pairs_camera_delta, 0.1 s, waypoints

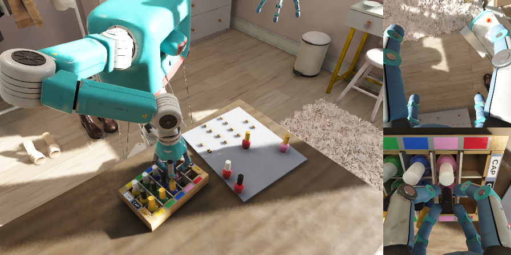R -53 118 782, 3 72 69, 100 -2 -2, 28, tips 0 -21 123, 20 0 123, 0 20 123, -20 0 123. L 327 -440 1032, 1 73 68, -33 65 -69, 126, tips 0 73 123, 73 0 123, 0 -73 123, -73 0 123. Base. Camera 692, -1 -73 -68

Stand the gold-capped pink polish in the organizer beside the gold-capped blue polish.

R: position x=+8 y=-21 z=-16 grip=+1 thumb thumb_x=+0 thumb_y=+0 thumb_z=+0 index index_x=+1 index_y=+0 index_z=+0 middle middle_x=+0 middle_y=+1 middle_z=+0 ring ring_x=+0 ring_y=+0 ring_z=+0 | L: position x=+0 y=+0 z=+0 | base forward=+0 left=+0 turn_left=+0.1
